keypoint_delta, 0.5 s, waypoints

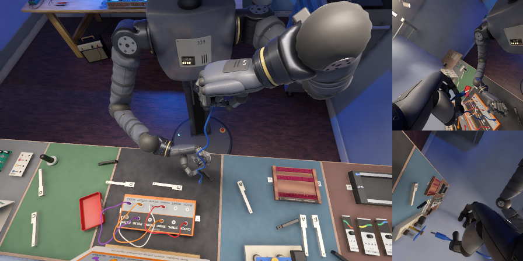R -16 683 192, 56 24 -79, 81 0 58, 15, tips 17 26 106, 17 68 108, 6 44 74, -10 40 66, -22 39 60. L 15 335 232, -22 97 -11, 93 17 -34, 0, tips 18 -35 106, 19 -55 108, 7 -45 62, -10 -43 56, -22 -42 51. Base. Camera 944, -5 88 46, 100 6 0

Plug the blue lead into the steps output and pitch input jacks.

R500500500503500503495500498i500501500m500500500r500500500l500500500 L500500500t500495498i501507496m500500501r500500500l501501501 B500500500
